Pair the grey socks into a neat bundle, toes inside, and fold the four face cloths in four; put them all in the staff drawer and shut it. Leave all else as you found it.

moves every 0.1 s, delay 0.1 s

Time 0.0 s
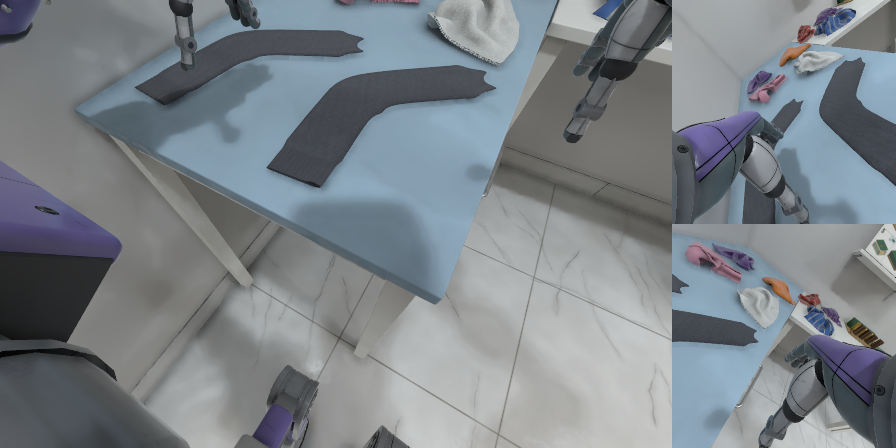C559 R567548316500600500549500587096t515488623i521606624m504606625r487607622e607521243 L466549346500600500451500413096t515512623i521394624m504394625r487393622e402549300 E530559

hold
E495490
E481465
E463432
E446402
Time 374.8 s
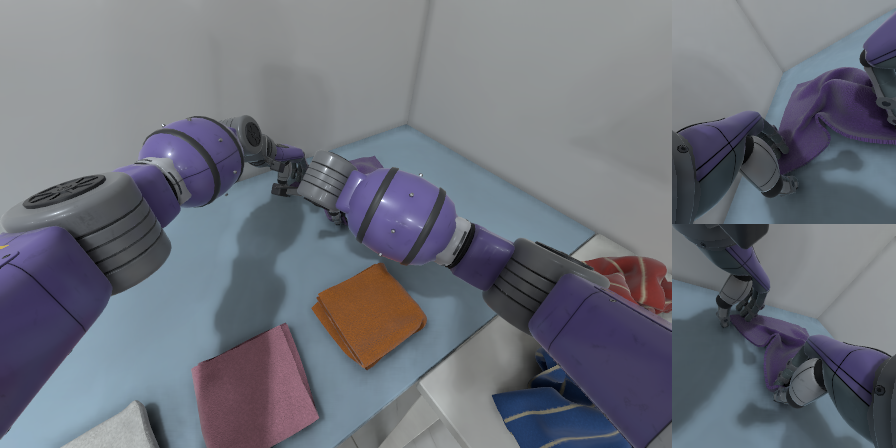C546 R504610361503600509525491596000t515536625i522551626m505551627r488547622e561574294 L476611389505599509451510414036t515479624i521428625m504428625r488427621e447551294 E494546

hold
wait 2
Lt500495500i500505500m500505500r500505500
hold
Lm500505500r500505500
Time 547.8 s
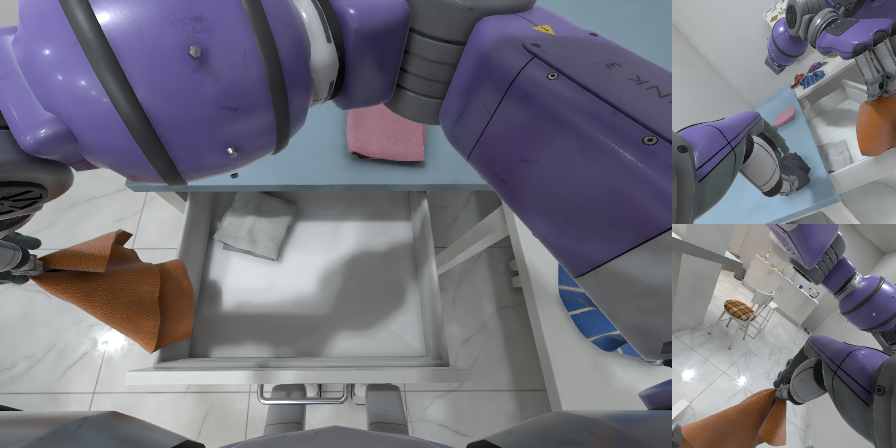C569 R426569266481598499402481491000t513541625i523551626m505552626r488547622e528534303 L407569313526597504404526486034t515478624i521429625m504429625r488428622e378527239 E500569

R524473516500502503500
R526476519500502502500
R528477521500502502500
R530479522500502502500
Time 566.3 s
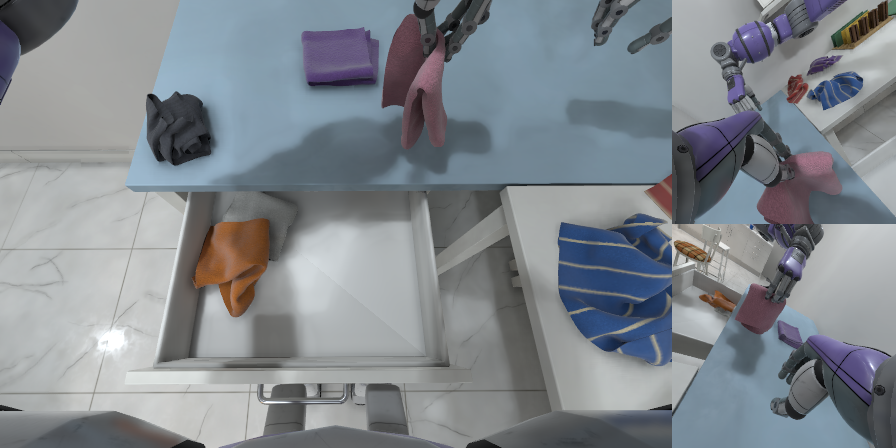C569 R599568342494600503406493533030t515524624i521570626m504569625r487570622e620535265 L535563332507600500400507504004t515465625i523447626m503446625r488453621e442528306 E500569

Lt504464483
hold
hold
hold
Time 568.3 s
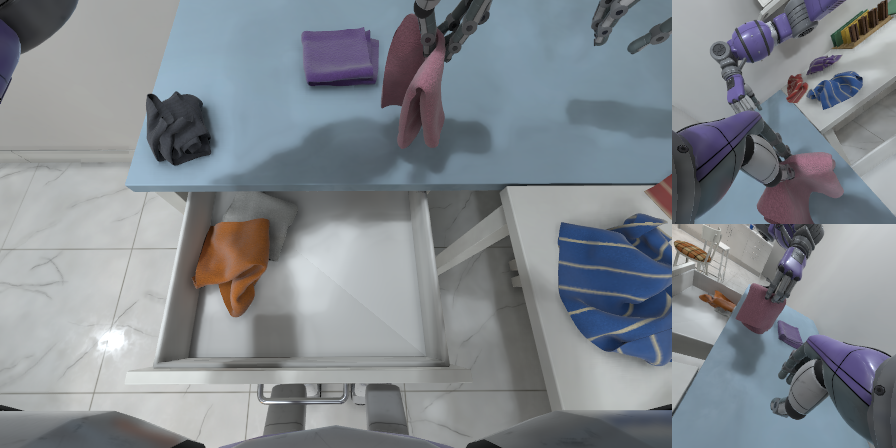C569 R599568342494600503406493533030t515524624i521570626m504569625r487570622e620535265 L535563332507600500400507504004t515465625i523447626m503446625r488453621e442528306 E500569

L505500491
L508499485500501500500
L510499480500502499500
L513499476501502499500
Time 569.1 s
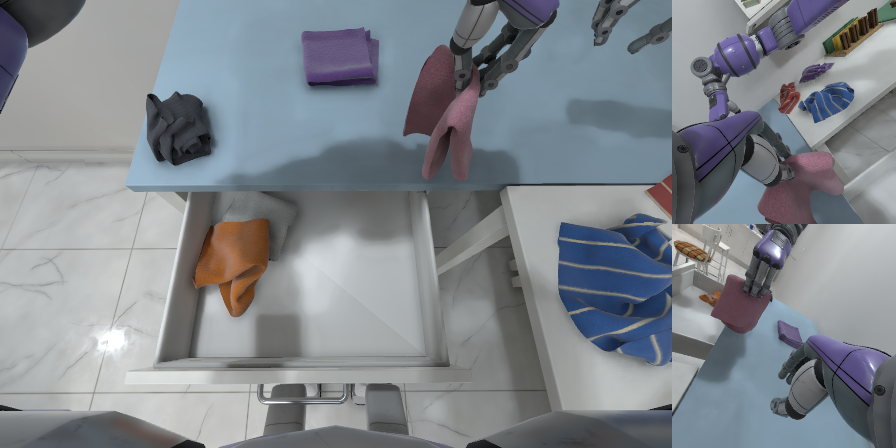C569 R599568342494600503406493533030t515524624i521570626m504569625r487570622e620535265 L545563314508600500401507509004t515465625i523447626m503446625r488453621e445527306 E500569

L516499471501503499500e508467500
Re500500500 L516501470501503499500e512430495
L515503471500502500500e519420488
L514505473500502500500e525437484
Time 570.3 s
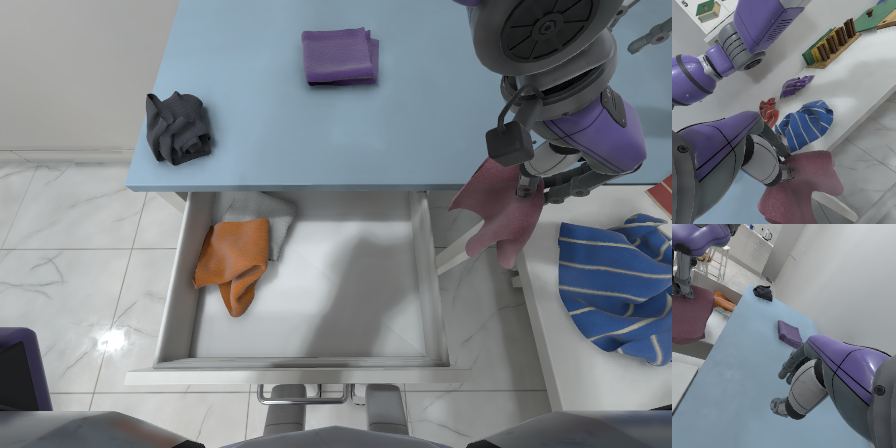C569 R599567342494600503406493533030t515524624i521570626m504569625r487570622e620535265 L561575287510600502402509517004t515465625i523446626m503446625r488453621e472487295 E500569

L502516499e512503499
L500509500e507502499
L500503500e502501500
Le501500500
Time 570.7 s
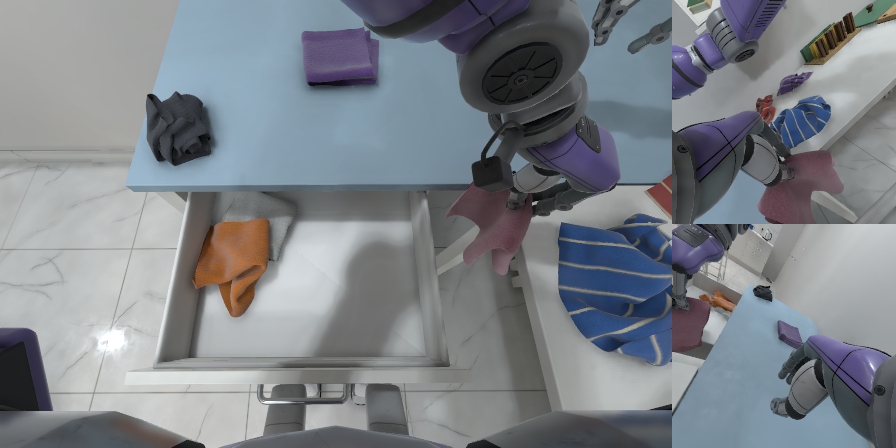C569 R599568342494600503406493533030t515524624i521570626m504569625r487570622e620535265 L561580287510599502402510517004t515465625i523446626m503446625r488453621e476488295 E500569

hold
hold
hold
hold
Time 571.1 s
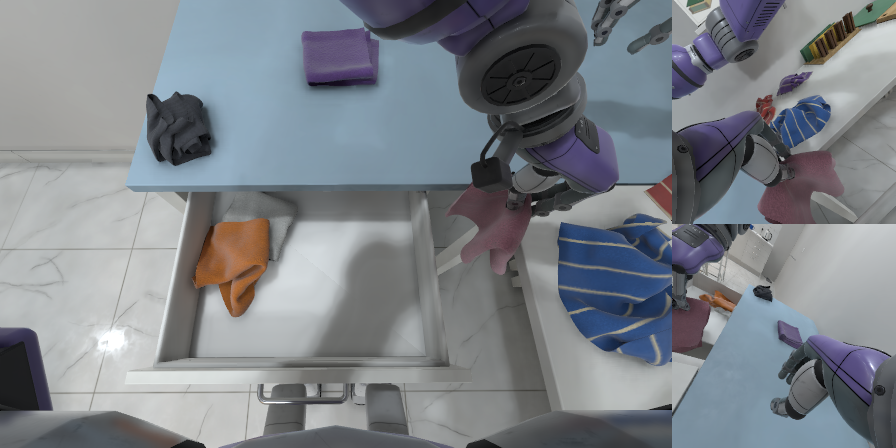C569 R599568342494600503406493533030t515524624i521570626m504569625r487570622e620535265 L561580287510599502402510517004t515465625i523446626m503446625r488453621e476488295 E500569

hold
hold
hold
L500503500500501500500
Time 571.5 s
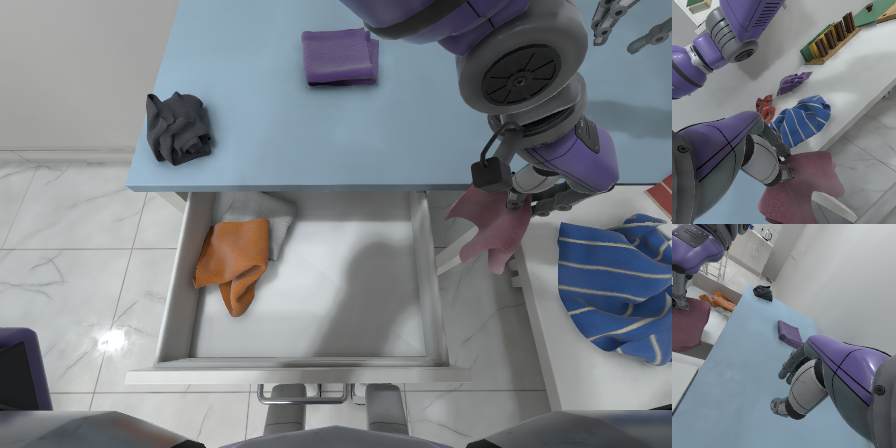C569 R599568342494600503406493533030t515524624i521570626m504569625r487570622e620535265 L561580287510599502402509517004t515465625i523446626m503446625r488453621e476488295 E500569

L500506501500503500500
L501509502500505500500
L501512502500506500500
L500514502500507500500e488537517
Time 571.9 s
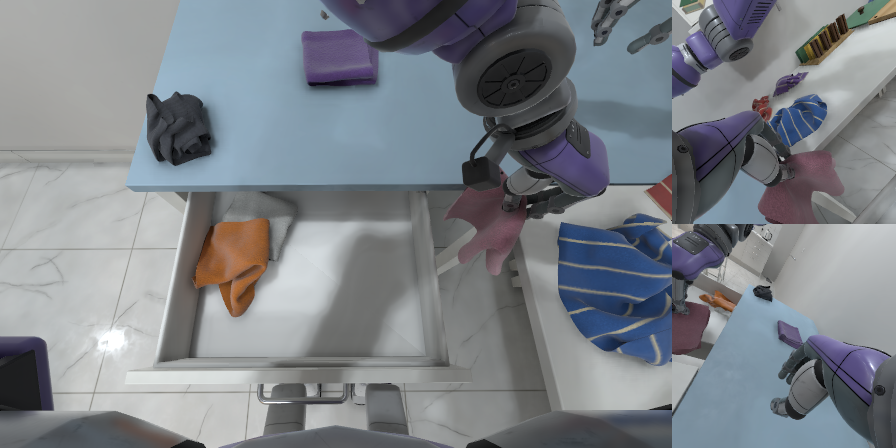C569 R599568342494600503406493533030t515524624i521570626m504569625r487570622e620535265 L562584288510599501403509523004t516465625i523446626m503447625r488453621e473496299 E500569

L500516502500508500500e487544517
Re500501500 L500518503500508500500e487547514
L500518502500508500500e489545510
L500517502500507500500e493540506
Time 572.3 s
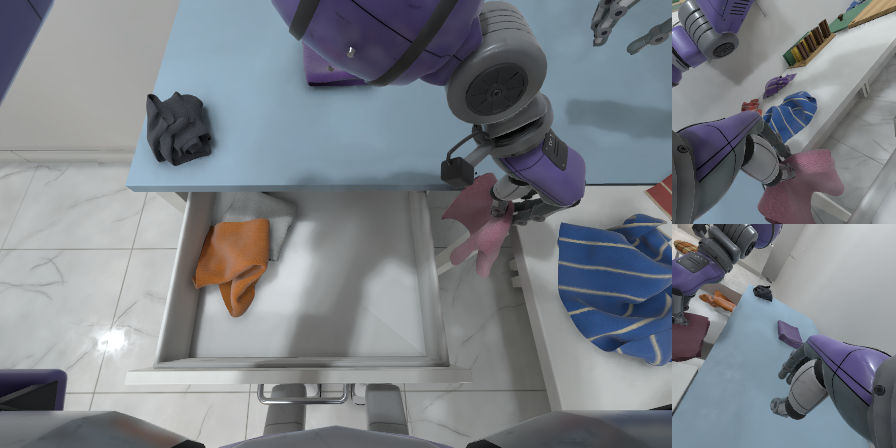C569 R599568342494600503406493533030t515524624i521570626m504569625r487570622e620535265 L561592288510600500407509535003t516465625i523446626m503447625r488453621e468516305 E500569

L500517501500506500500e496535503
L499518501500504501500m502510496e496532501
L499518501500503500500e496530500
L498519501500503500500e496530498
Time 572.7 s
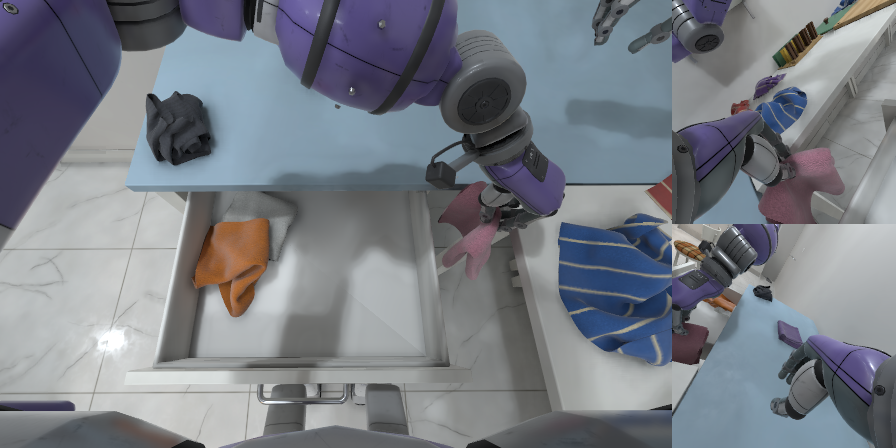C569 R599567342494600503406493533030t515524624i521570626m504569625r487570622e620535265 L561599289509600499409509541003t517465625i523446626m505447625r488453621e466530306 E500569

L497518501500503500500i496522490m500510495e495528497
L496516501501503500500e495524497
L495515500e494518498
L492513498500501499500e492511499
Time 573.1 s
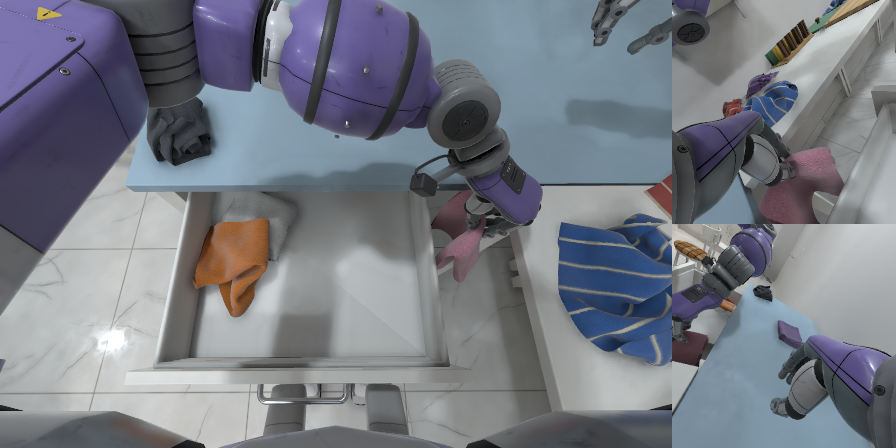C569 R599568342494600503406493533030t515524624i521570626m504569625r487570622e620535265 L559607289509600499411509544003t517465625i523446626m504447625r488453621e464541305 E500569

L489513497
L486511497500500499500
L484510498500499498500
L483508499500496497500
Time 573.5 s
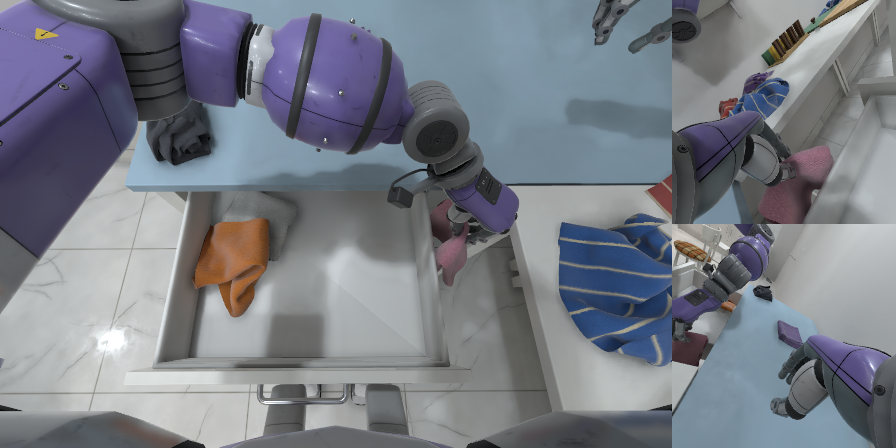C569 R599567342494600503406493533030t515524624i521570626m504569625r487570622e620535265 L554612288512599499411511544003t517465625i523446626m504447625r488453621e458543305 E500569

L483506499500493497500
L483504500500491497500
L482503500499490496500e473506496
L482503501499491496500e468517492
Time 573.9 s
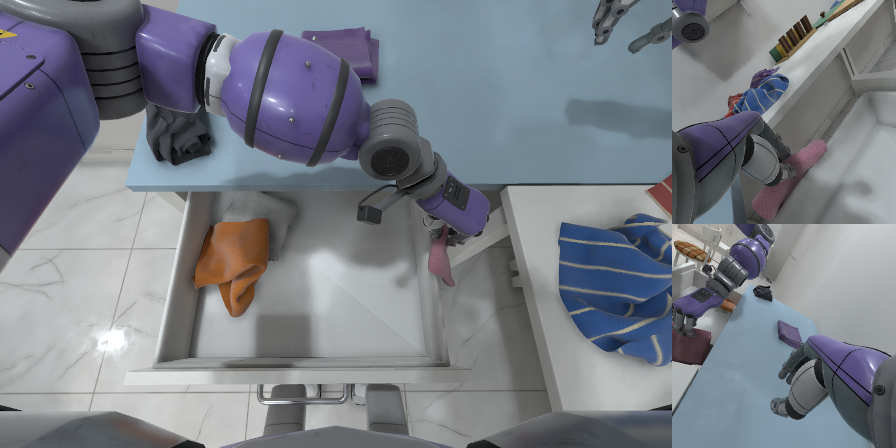C569 R599568342494600503406493533030t515524624i521570626m504569625r487570622e620535265 L546614288517598501407516533003t516465625i523446627m504447625r488453621e447544304 E500569

L481504501500492497500e468523488
L482504501500493497500e470524486
L483503502501495497500e473521485
L482504503501496498500e474520484
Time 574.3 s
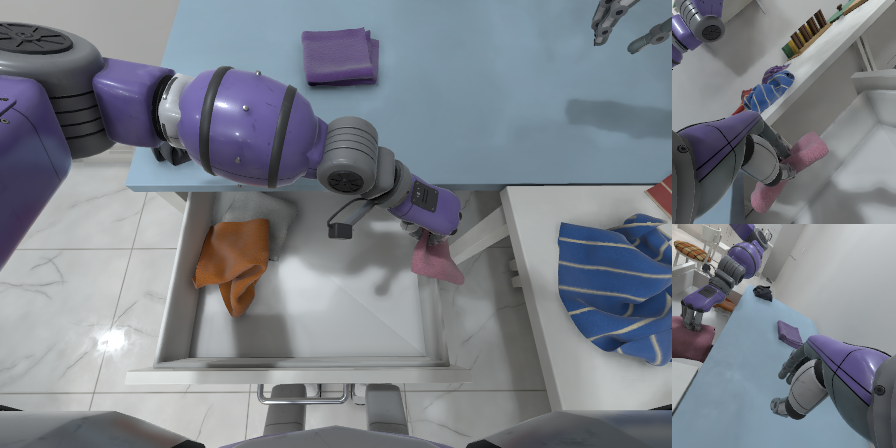C569 R599568342494600503406493533030t515524624i521570626m504569625r487570622e620535265 L539615288522598503405521523003t516465625i523446627m504447625r488453621e434554298 E500569

L482503503501496498500e476518483
L484503503501497498500e479514485
L487503503501497499500e483510487
L490503502501497499500e487508489
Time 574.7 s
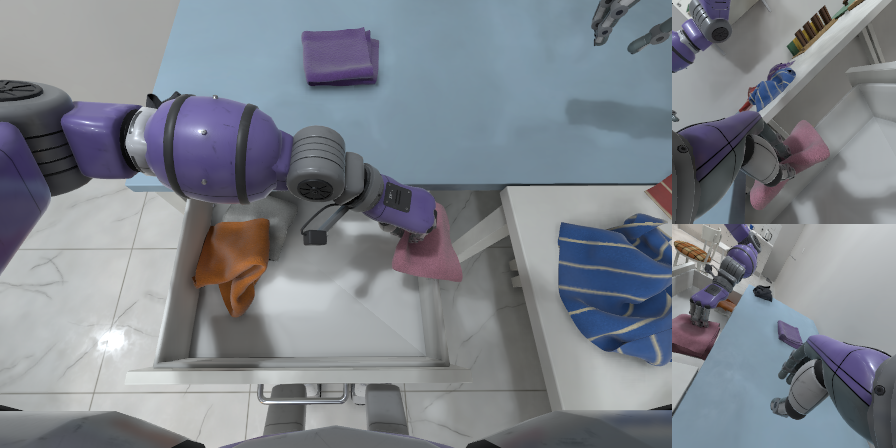C569 R599568342494600503406493533030t515524624i521570626m504569625r487570622e620535265 L532617290524597505405523519003t516465625i523446627m504447625r488453621e425560292 E500569

L493502502e491506492
L496501501
hold
hold
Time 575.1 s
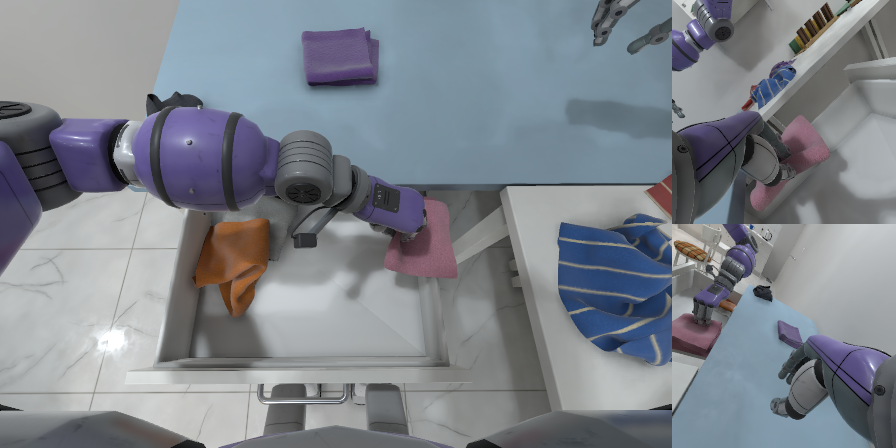C569 R599568342494600503406493533030t515524624i521570626m504569625r487570622e620535265 L530617290525597506404524517003t516465625i523446627m504447626r488453621e423562290 E500569

hold
hold
hold
hold
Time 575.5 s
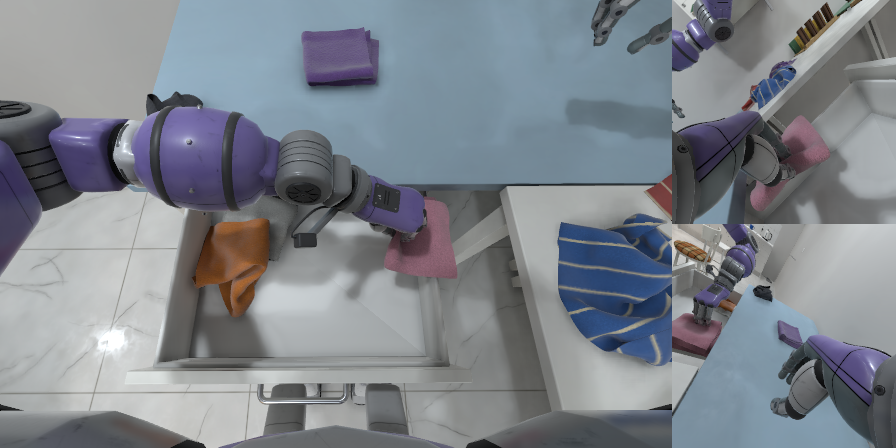C569 R599568342494600503406493533030t515524624i521570626m504569625r487570622e620535265 L530617290525597506404524517003t516465625i523446627m504447626r488453621e423562290 E500569

hold
hold
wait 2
L499503500
L497505501e497508494
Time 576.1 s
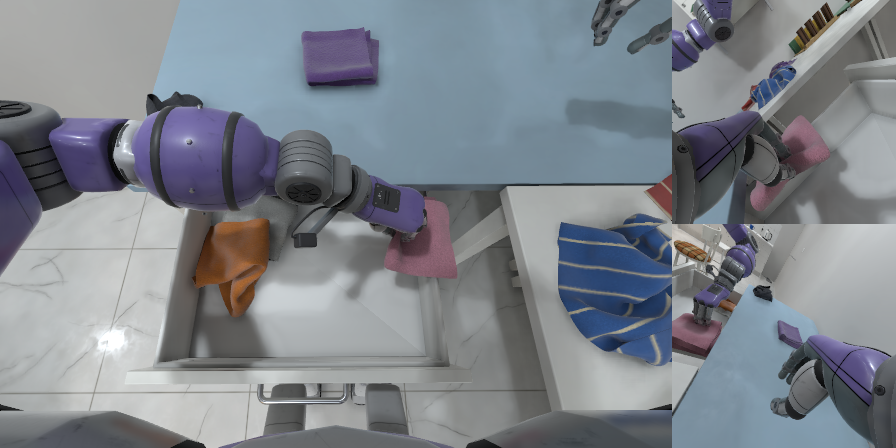C569 R599568342494600503406493533030t515524624i521570626m504569625r487570622e620535265 L530617290525597506404524517003t516465625i523446627m504447626r488453621e423562290 E500569

L496509501501499500500e496512490
L495511501502499500500e496511490
L494513501e495512489
L493516501502500501500e495515486
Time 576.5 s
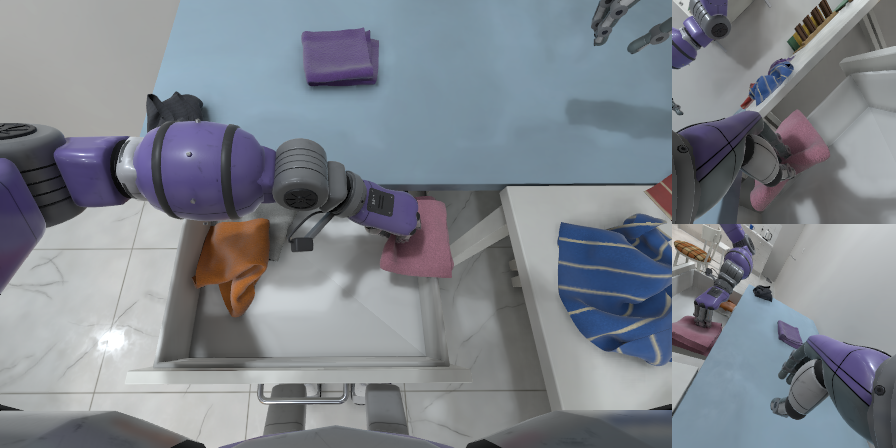C569 R599568342494600503406493533030t515524624i521570626m504569625r487570622e620535265 L528622291525597508404523517003t516465625i523446627m504447626r488453621e421567285 E500569

L493516501503500501500e496516485
L493516501503499501500e497515485
L493517502502499501500e497511488
L493517501502500501500e498506493
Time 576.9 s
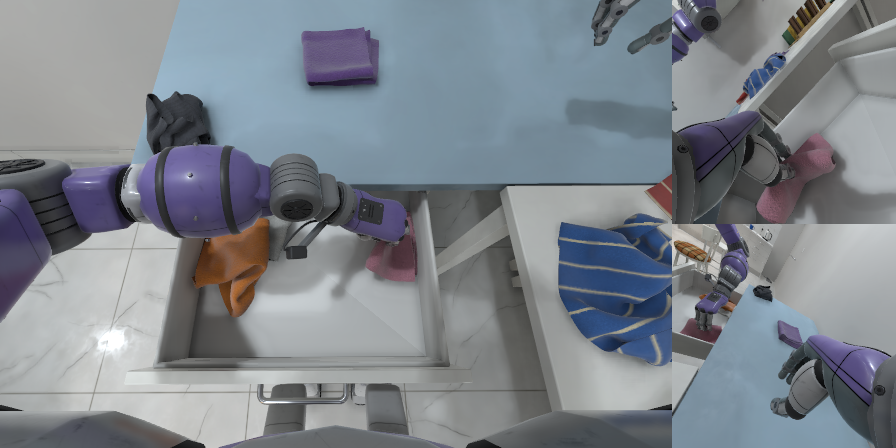C569 R599568342494600503406493533030t515524624i521570626m504569625r487570622e620535265 L525629291523597511404521517003t516465625i523446626m504447626r488453621e420573279 E500569

L493516501502500501500
L492515501502500501500
L490514502502500501500
L487514502
